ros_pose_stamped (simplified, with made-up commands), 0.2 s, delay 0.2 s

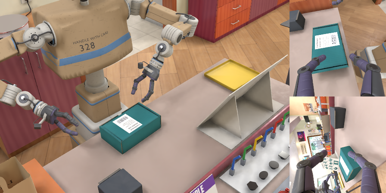R 384 -321 946, 83 43 -35, -37 -3 -93, 55, tips 0 -36 146, 0 36 147. L 377 9 941, 0 -67 -74, -100 6 -5, 63, tips 0 40 146, 0 -40 146. Base. Camera 1380 -700 1846, -64 48 -60, 62 78 -5
right_pose: {position: {x: 0.3836, y: -0.3207, z: 0.9455}, orientation: {x: -0.667, y: 0.478, z: -0.261, w: 0.509}}
right_gripper: {position: 0.0550}
right_thumb: {thumb_x: 0.0000, thumb_y: -0.0360, thumb_z: 0.1464}
right_index: {index_x: 0.0000, index_y: 0.0356, index_z: 0.1466}
left_pose: {position: {x: 0.3767, y: 0.0085, z: 0.9406}, orientation: {x: 0.634, y: -0.686, z: 0.262, w: 0.244}}
left_gripper: {position: 0.0629}
left_thumb: {thumb_x: 0.0000, thumb_y: 0.0397, thumb_z: 0.1460}
left_index: {index_x: 0.0000, index_y: -0.0398, index_z: 0.1464}
base: {forward: 0.0000, left: 0.0000, turn_left: 0.000}

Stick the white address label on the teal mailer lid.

right_pose: {position: {x: 0.3832, y: -0.3201, z: 0.9458}, orientation: {x: -0.667, y: 0.478, z: -0.261, w: 0.508}}
right_gripper: {position: 0.0552}
right_thumb: {thumb_x: 0.0000, thumb_y: -0.0362, thumb_z: 0.1464}
right_index: {index_x: 0.0000, index_y: 0.0357, index_z: 0.1465}
left_pose: {position: {x: 0.3502, y: 0.0996, z: 0.9506}, orientation: {x: 0.633, y: -0.687, z: 0.258, w: 0.247}}
left_gripper: {position: 0.0623}
left_thumb: {thumb_x: 0.0000, thumb_y: 0.0401, thumb_z: 0.1464}
left_index: {index_x: 0.0000, index_y: -0.0394, index_z: 0.1463}
